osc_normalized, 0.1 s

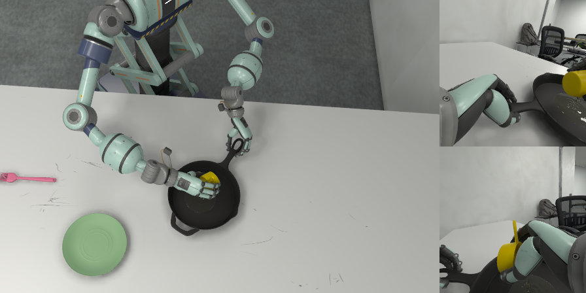R 673 -289 111, 24 71 -66, 93 1 36, 60, tips 16 6 124, 21 81 125, 4 82 125, -12 82 121. L 629 -122 54, 15 -61 -78, -97 -25 0, 22, tips 15 -30 124, 21 -67 126, 4 -66 125, -12 -61 122. Camera 1009 -766 1685, -24 34 -91, 69 72 9

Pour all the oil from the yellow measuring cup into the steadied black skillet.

[-0.001, -0.022, 0.004, 0.096, -0.008, -0.028, 0.05, 0.000, 0.000, 0.000, 0.000, 0.000, 0.000, 0.000, 0.000, 0.000, 0.000, 0.000, 0.000, 0.000, 0.000, 0.000, 0.000, 0.000, 0.000, 0.85, 0.000, 0.000, 0.000, 0.000, 0.000, 0.000, 0.000, 0.000, 0.000, 0.000, 0.000, 0.000]
